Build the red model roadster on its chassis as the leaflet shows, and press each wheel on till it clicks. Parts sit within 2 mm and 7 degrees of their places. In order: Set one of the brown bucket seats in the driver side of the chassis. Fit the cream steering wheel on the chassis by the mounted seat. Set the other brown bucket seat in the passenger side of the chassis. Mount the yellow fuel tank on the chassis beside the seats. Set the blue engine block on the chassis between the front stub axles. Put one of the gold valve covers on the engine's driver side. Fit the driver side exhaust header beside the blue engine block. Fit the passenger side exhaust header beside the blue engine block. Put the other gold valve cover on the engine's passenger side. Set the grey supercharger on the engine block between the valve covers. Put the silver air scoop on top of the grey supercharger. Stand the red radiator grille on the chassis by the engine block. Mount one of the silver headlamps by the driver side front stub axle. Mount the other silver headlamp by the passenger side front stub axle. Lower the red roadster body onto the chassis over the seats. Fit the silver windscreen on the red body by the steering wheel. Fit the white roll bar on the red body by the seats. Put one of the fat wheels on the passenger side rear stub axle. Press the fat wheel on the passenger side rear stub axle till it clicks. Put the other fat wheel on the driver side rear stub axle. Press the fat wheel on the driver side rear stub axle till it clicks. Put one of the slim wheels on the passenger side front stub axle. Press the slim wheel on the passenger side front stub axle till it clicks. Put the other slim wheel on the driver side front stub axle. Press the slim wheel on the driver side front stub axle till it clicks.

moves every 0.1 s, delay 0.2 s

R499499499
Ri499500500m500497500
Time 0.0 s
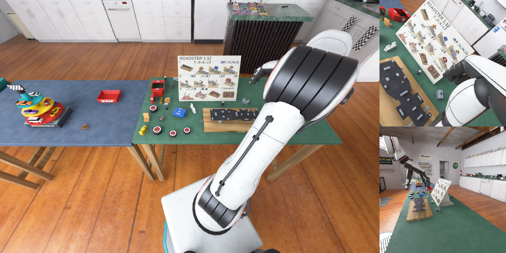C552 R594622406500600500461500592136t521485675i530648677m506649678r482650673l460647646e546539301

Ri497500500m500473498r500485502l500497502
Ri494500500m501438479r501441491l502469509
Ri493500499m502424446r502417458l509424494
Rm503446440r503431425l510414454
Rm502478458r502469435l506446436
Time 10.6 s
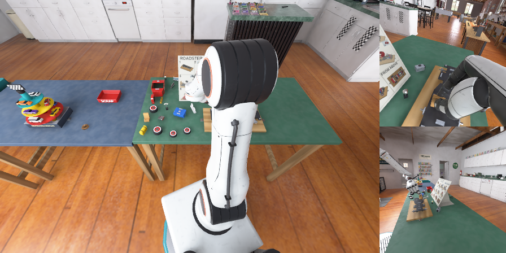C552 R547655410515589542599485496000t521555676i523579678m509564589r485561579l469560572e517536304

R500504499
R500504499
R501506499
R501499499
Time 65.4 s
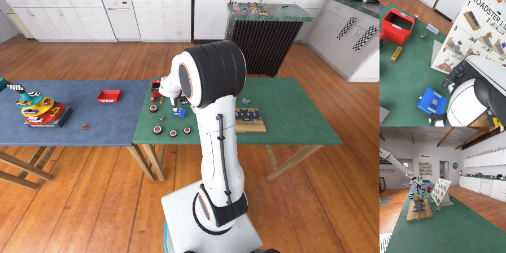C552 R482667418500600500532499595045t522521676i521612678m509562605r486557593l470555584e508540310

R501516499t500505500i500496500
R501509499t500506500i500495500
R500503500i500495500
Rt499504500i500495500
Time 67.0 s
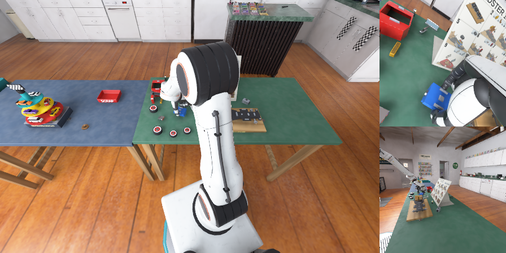C552 R484665418500600501541499591032t521529677i521603678m509561595r486558585l470557576e507540310

R526446496499527500500m500501496r500501497l500501497
R532447496499531500500
R538450495499534499500m500501497r499502498l500501498
R542454494499536499500m500502498l500501499
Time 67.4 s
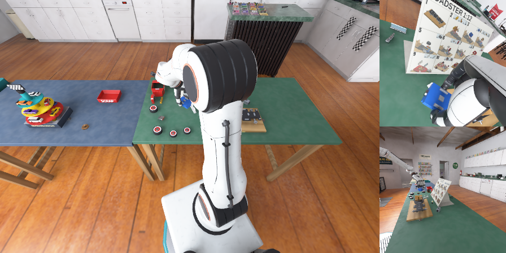C552 R496642417499600502575499566032t521529677i521603678m509562591r486558581l469558573e511537303

R545461494498536499500
R548467495498537499500r500502499
R550473494499537499500
R551478494499537499500
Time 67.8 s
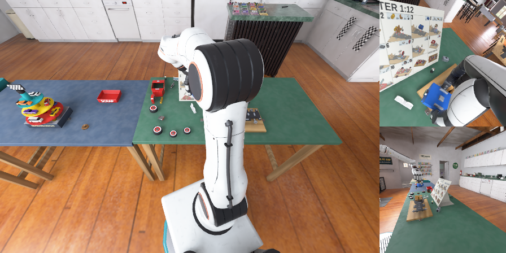C552 R513627415499600502597501524033t521529677i521603678m509564589r486560580l469559572e513537305

R553484493498538499500
R555491493498538499500
R556499493499538499500
R556505493499537499500
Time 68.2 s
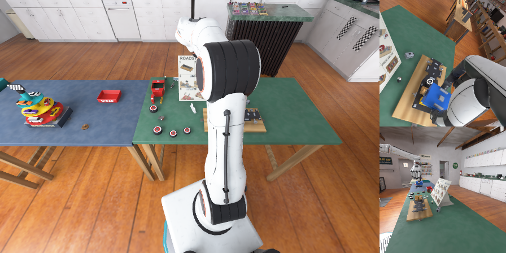C552 R535620412499600502595501469033t521529677i521603678m509564589r486561580l469559572e517541315

R556512493499537499500
R557519493499538499500
R556527493499537499500
R551533493499534500500
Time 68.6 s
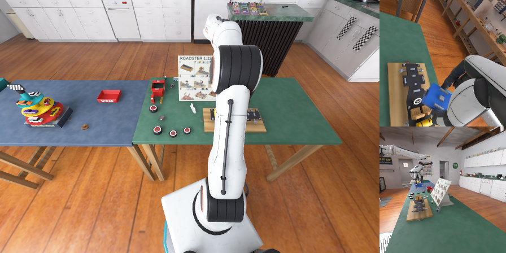C552 R562626409500600501558501418033t521529677i521603678m509564589r486561580l469559572e527550328

R544537493499530500500
R536537494500525499500
R527534495500520499500
R519530496500515499500
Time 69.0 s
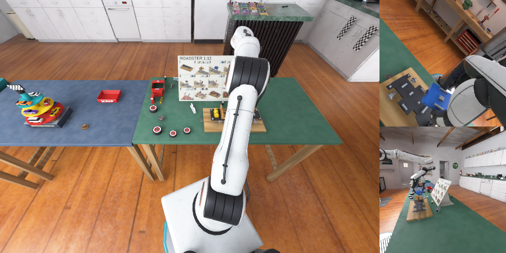C552 R578641407500600500522500402033t521529677i521603678m509564589r486561580l469559572e540563339

R513525497501511500500
R508520498501508500500
R505516497501505500500
R502511498501503500500
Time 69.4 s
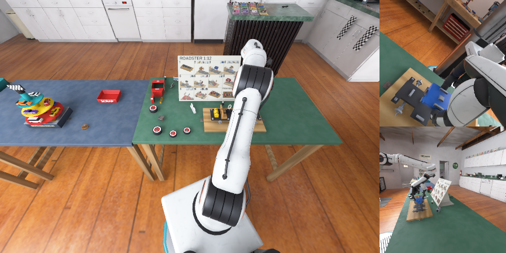C552 R585653406500600500502500400033t521529677i521603678m509564589r486561580l469559572e546570343

R501506498
R500503499
R499501499
hold
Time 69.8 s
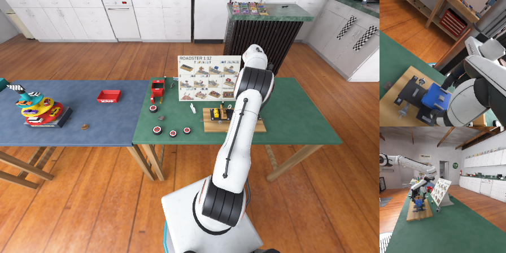C552 R586658406500600500500500400033t521529677i521603678m509564589r486561580l469559572e547571344

hold
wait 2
R500499498
hold
R500500498499500499500
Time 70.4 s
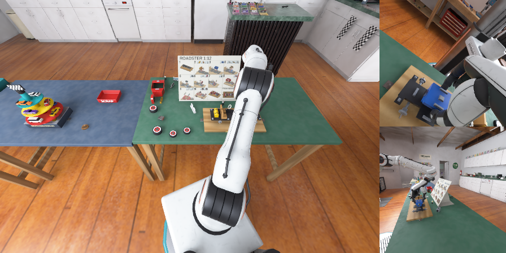C552 R586658406500600500500500400033t521529677i521603678m509564589r486561580l469559572e547571344

R499502498
R499503499
R500503499
R500503498
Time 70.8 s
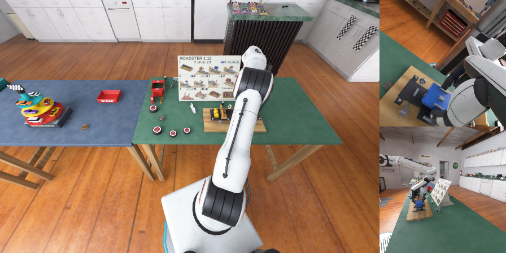C552 R586659406501600499500499400033t521529677i521603678m509564589r486561580l469559572e547572344

R499503498
R499503498
R499503498
R500504498
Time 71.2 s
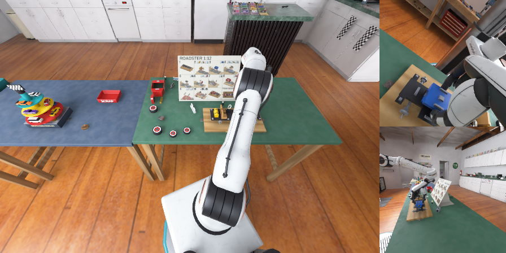C552 R586661406501600500500500400033t521529677i521603678m509564589r486561580l469559572e547572345

R500499499500500500500
hold
hold
R499499498
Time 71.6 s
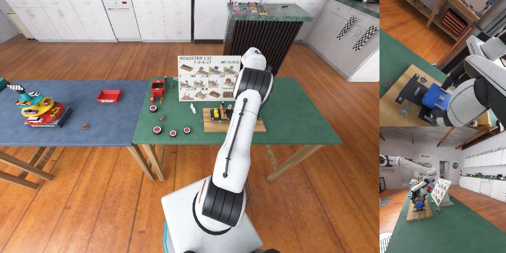C552 R586661406501600500500500400033t521529677i521603678m509564589r486561580l469559572e547572344

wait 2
R500498498t500515497i502486497
Rt500506499i501495499
Rt500499500i500501500
Rt500499500
Rt500499500i500502500
Rt500498500i500502500
R499499499t500496500i500505500m500499502r500499501l500499501
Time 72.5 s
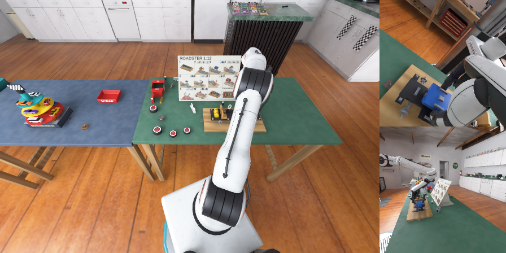C552 R586661406501600500500500400037t521526677i521605678m509564589r486561580l469559572e547572344

Rt501492500i500507500m500499508r500496504l501498505
Rt500495500m500497511r500496506l501498504
Rt500498500m500498511r500498508l501498507
R499497499m500499508
R499487499500499501500r500499504l500500504
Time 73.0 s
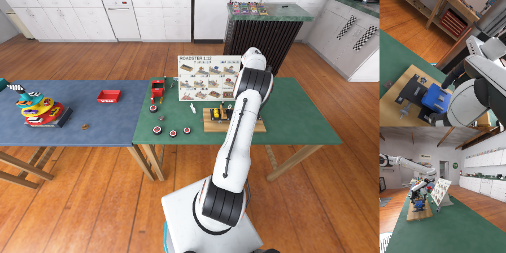C552 R586661406501600500500500400045t521520677i521612678m509562598r486557585l469557576e547572344

R496476500501497502500t500505500i500497500m500501503r500500505l501499505
R487472503502491507500t500510500i500491500
R476473506503484512500t500513500i500487500
R467478510504478517500t500512500i500487500
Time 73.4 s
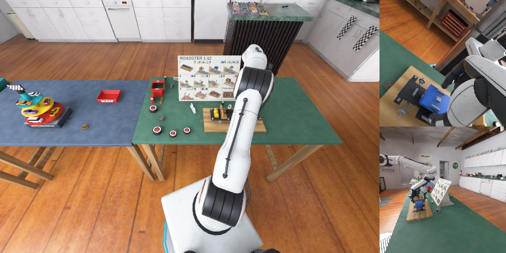C552 R583653407496600501506501400039t521525677i521609678m509562605r486557593l470555584e546569343

R461481513505473521500t500511500i500487500
R461486514506471522500t501510500i501487500
R462489514507470522500t500509500i500493500
R463492513508469521500t500504500i500495500
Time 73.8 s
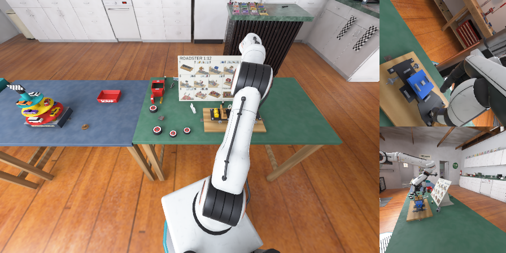C552 R569645412471596501537512408019t521538677i521594679m509562605r486557593l470555585e542565341

R466494513508469520500t500500499i500498499
R466495514509469520500t500502500
R467497514509469520500t500502500
R468498514510469520500
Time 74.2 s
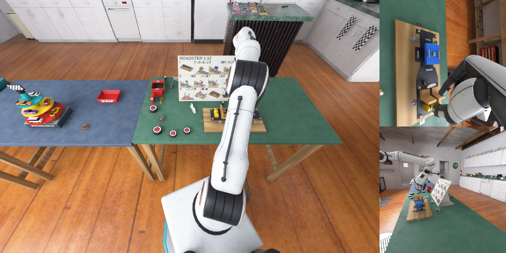C552 R549641418442580488569541441010t521544676i522586678m509562605r486557593l470555585e538564341

R467499514510468519500
R467499514511468518500i500501501
R467499514511469518500
R467500513512469518500
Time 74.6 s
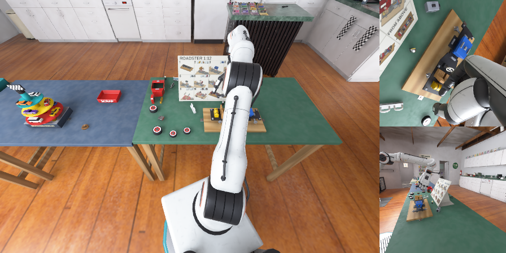C552 R534640423432565465572567484008t521545677i522587678m509562605r486557593l470555585e536568344

R467501514513469517500
R466501513513469516500
R465501513513469516500
R464502513514469515500
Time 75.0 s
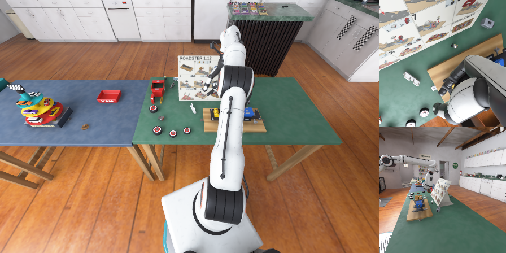C552 R522640427438556445554581523008t521545677i522588679m509562605r486557593l470555585e532574349

R465502513515469515500
R464501512516469515500
R464502512516469514500
R463502511517470513500
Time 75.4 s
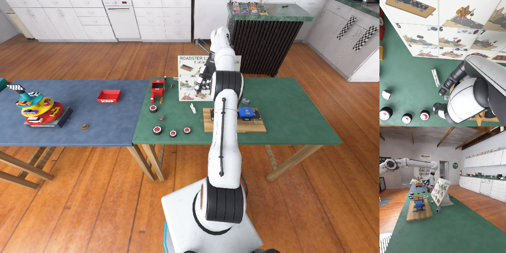C552 R508641432457557430514581557008t521545677i522588679m509562605r486557593l470555585e528581353

R463504511517470513500
R462503510518470513500
R461505510519470513500
R461505509520470512500
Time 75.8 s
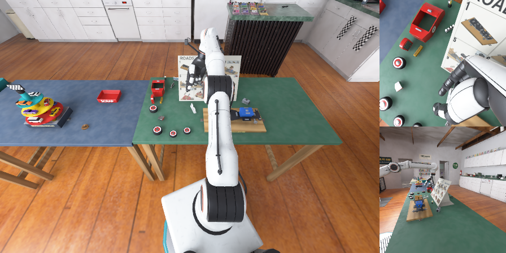C552 R493644437481568430468563570008t521545677i522588679m509562605r486557593l470555585e521587356

R461508509520471511500
R460510509521471511500
R460512510522472510500
R460514509522474510500
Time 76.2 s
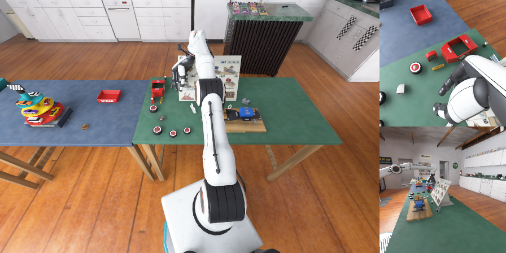C552 R477647442498585447428536559008t521545677i522588679m509562605r486557593l470555585e515589357

R461517508521475509500
R464520508520477508500
R465524508519480507500
R472526506516484506500
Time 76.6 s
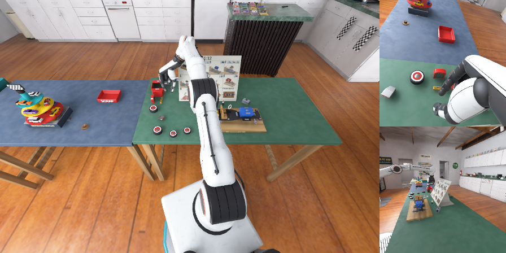C552 R459655448503597476405510531008t521545677i522587679m509562605r486557593l470555585e508589356

R478526504513487505500
R487522503509492504500
R493517501506496503500
R498510500
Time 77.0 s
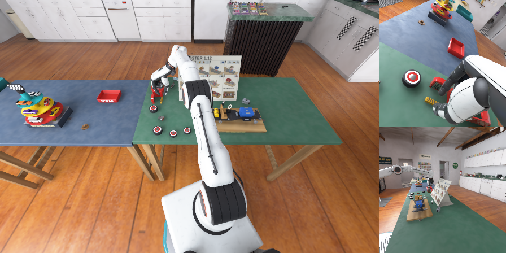C552 R448666451499600497400499508008t521545677i522587679m509562605r486557593l470555585e505590355

R501503499501500501500
hold
R501499499500500500500
hold
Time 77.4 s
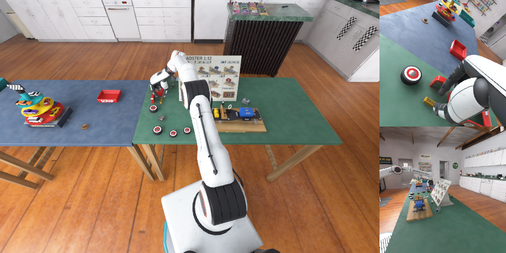C552 R447670452497600501400497505008t521545677i522587679m509562605r486557593l470555585e505589355

hold
R501507499
R501515499
R501518499
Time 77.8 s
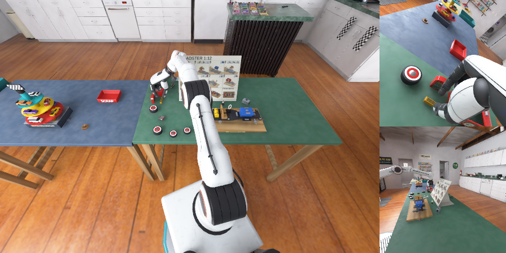C552 R446670452497600501400497505008t521545677i522587679m509562605r486557593l470555585e505590356

R500515500t500503500i500496500
R500510500t500506500i500494500
R500505499i501493500
R501501499t500505500i501493500
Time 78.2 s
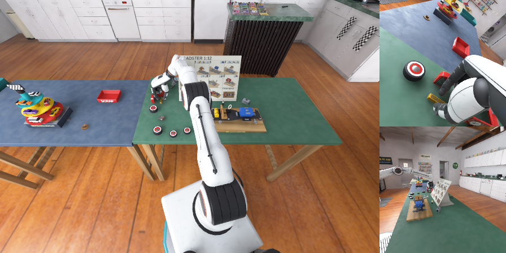C552 R446678452497600501400497505006t521547677i522586679m509562605r486557593l470555585e505594357

Rt500501499i500497499
Rt501506498i501494497m500500499r500500499l500500499
Rt501510497i502490496m500499495r500500496l501500496
Rt501513496i502487496
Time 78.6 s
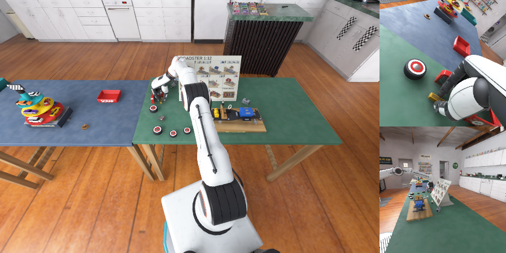C552 R447678452497600501400497505000t521550677i523581678m509562605r486557593l470555585e505593357

Ri502488496m500500495r500500496l501501496
Rm500500495r500500496l501501496
Rr500500496
R500499499m500500496r500501496l500501497
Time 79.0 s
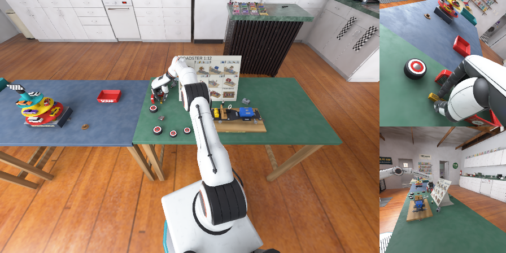C552 R447678452497600501400497505000t521551676i523580678m509562600r486557589l470556580e505593357

R501497498m500500496r500501496l500501497
R502496497
R504495495t502513496m500500496r499501496l500501497
R506496493
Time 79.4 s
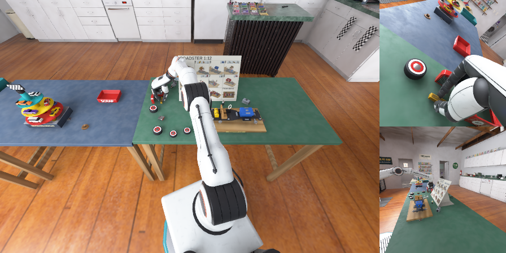C552 R447678452497600501400497505000t521551676i523580678m509562594r486557584l470557576e505592356

R508497491m500501497r499502498l500501498
R509499490
R508501490m500502498r500502499l500501499
R506501492499500500500
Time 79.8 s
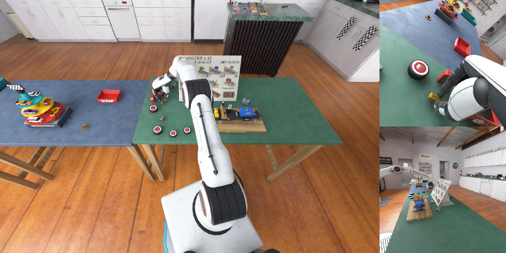C552 R450677449497600501400497505000t521551676i523580678m509563590r486559580l469559573e506586354

R504502495
R503501497t501509497i501491497r500501499
R502500498500500500500t500503499i500497499r499500500
R501499499t500499500i500501500r500499500
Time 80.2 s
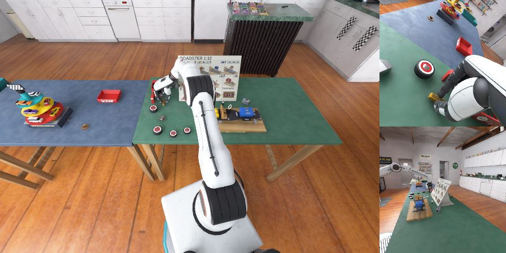C552 R452679446497600500400497505000t521551676i523580678m509564589r486560580l469559572e507583353

Rt500499500
Rt500498500i500502500
Rt500498500i500502500
Rt500497500i499503500
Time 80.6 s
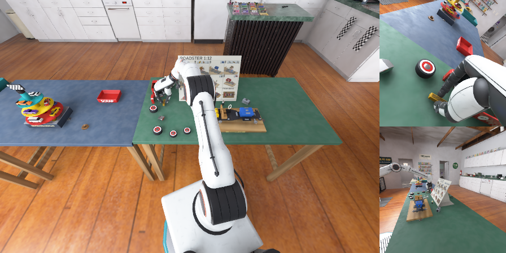C552 R452678446497600501400497505003t521549676i523582678m509564589r486559580l469559572e507583353

Rt501497500
Rt501497500i500502500
Ri500501500
Rt500498500
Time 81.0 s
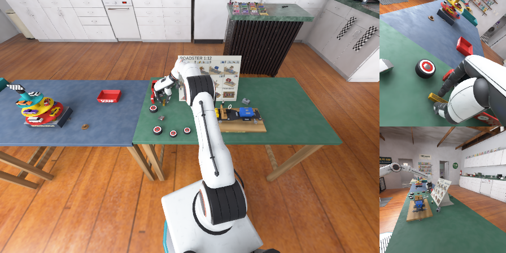C552 R452678446497600500400497505007t521547676i522584678m510564589r486559580l469559572e507583353

hold
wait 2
R500492499500506500500t500500501
R500485499500513500500t500497501i500504500m500498504r500499503l500499502
R500485499501523500500t500492500i499510500m500499506r500499506l501496504
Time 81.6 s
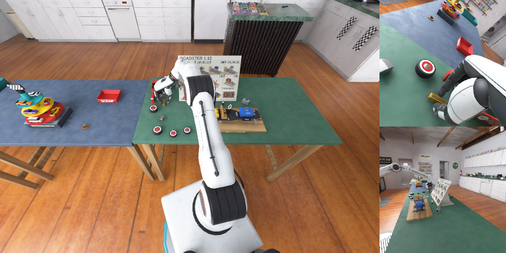C552 R452677446497600500401497512009t521544677i523585678m510564589r486559580l469559572e507582352

R500491499500532499500t500487500i499515500m499498509r500499505l500499506
R500493499500535499500t500484500i499518500m499499505r500499508l501499504
R500493499501535499500t500483500i500518500m500500503
R500494499501531498500t500489500i500512500m500500503r500499506l501500502
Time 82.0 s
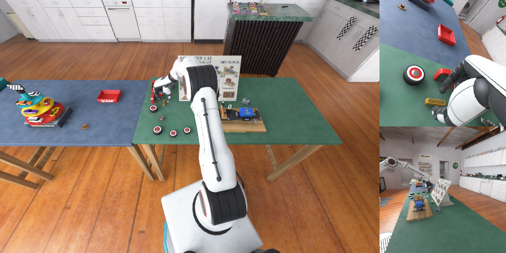C552 R452673447497600500413498550028t521532677i522600678m509562598r486558587l469557578e507567343

R500495499501527498500m500500507l500500502
R500496500501522499500r500500503l500500502
R499496499501519499500l500500502
R500497499500516499500l500500502
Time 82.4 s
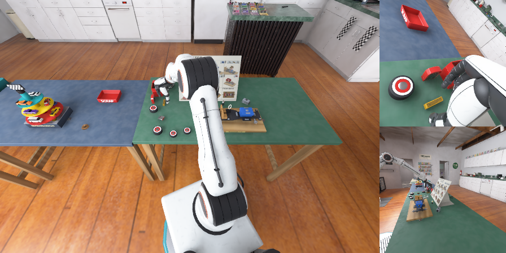C552 R452671447498600501444498583045t521521677i522612678m509562605r486557593l469557581e504559336

R499497499500514499500l500500502
R500497500500514499500l501500502
R500497499500514499500l501499501
R500497499500514498500l501499501
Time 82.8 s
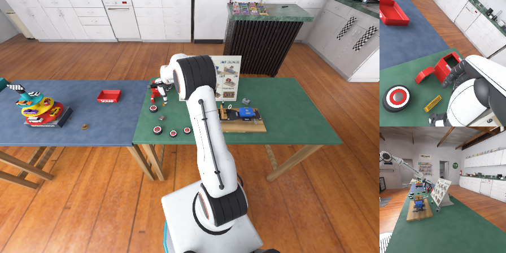C552 R451670447499600501464499593045t521521677i522612678m509562605r486557594l469557583e501557333

R500497500500515498500l500499501
R500497500500517499500
R501497500500518499500
R501500500500514499500
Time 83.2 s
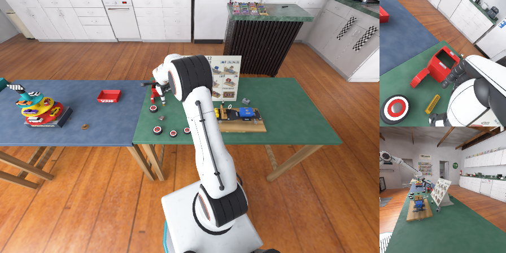C552 R452669447499600500488500599045t521521677i522612678m509562605r486557594l469555584e499556331

R501504500501509499500
R501505500
R500502499500501499500
hold
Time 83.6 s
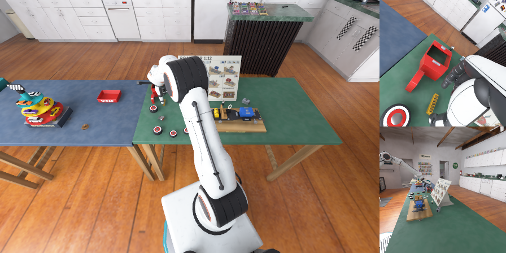C552 R452670447500600501500499600045t521521677i522612678m509562605r486557594l469555584e496557331

hold
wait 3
R502499500
hold
hold
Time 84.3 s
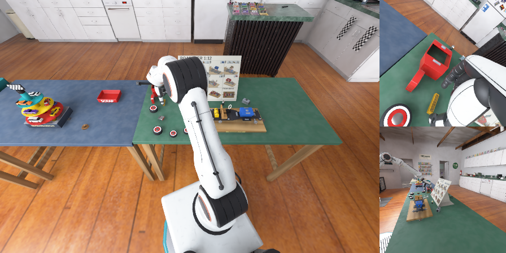C552 R452671447500600501500499600045t521521677i522612678m509562605r486557594l469555584e496558331

hold
R501504499
R501510498
R500513498
R500511499
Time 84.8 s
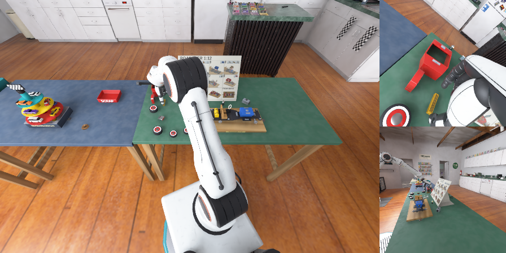C552 R452672447500600501500499600045t521521677i522612678m509562605r486557594l469555584e496558332

R501508499
R501507499
R501505500
R500504500
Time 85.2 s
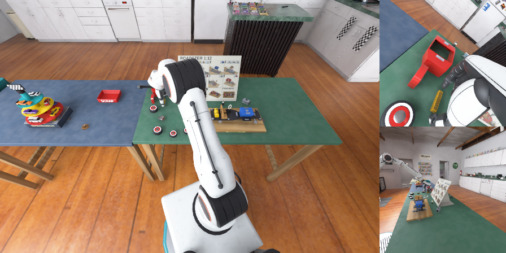C552 R452677447500600501500499600045t521521677i522612678m509562605r486557594l469555584e495560333

R501502500
hold
hold
R501499499500501500500t500506500i500495500
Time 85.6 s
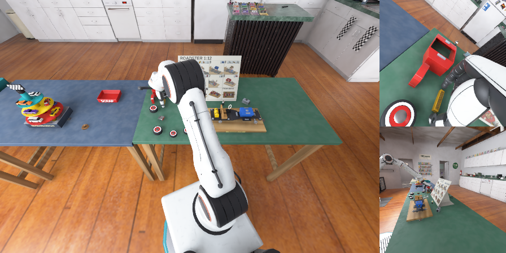C552 R452678447500600501500499600045t521521677i522612678m509562605r486557594l469555584e495561334

hold
R501499498499501500500i500495500
Rt500505500i500495500
R501499499500500500500t500505500i500495500
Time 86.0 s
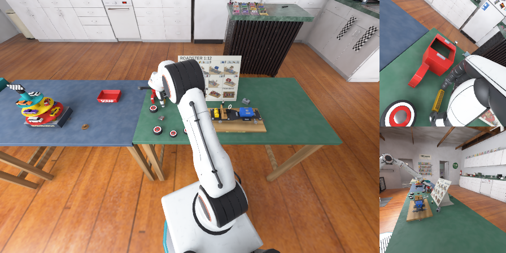C552 R452678447500600500501500600038t522526677i522608678m509562605r486557594l469555584e495561334

Rt500505500i500495500
Rt500502499i500497499
Rt500509498i500490498m500500497r500501497l501500498
Rt501515497i501484497m500500495r500500496l501501496
Rt502518497i502483497r500500496
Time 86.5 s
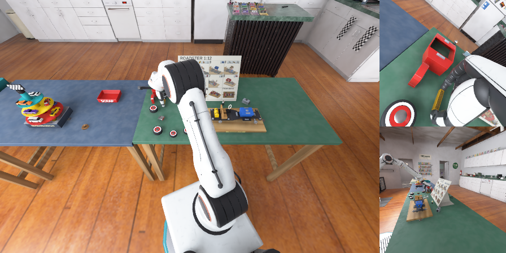C552 R452678447500600500501500600033t521529676i522604678m509562604r486557593l470555584e495561334

R501496500i502483497m500500495r500500496l501501496
R504484499500502500500t501518497m500500496r500500496l501501497
R510470497500504500500m500500496r500500496l501501497
R522459493500507500500m500500496r499501496l500501497
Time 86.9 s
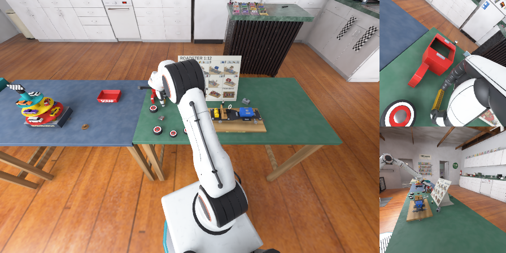C552 R453674447500600501503499600032t522530677i521603678m509562597r486557587l470557578e495559333

R535455490500511500500m500500496r499501496l500501497
R545455488500515500500m500500496r500501496l500501497
R552460486499517500500m500501496r500501496l500501497
R556467485498519499500
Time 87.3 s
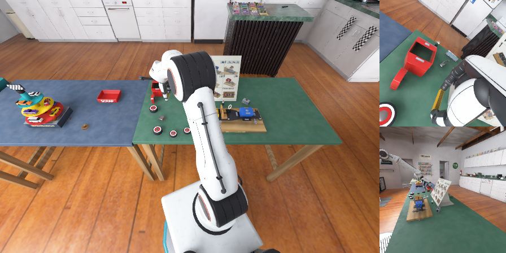C552 R466657443499600502518498598032t521530677i521603678m509562593r486558583l470558575e502549323

R559471484499520499500m500502498r499502498l500501498
R561475484499522499500
R562479483499523499500
R563483483499523499500
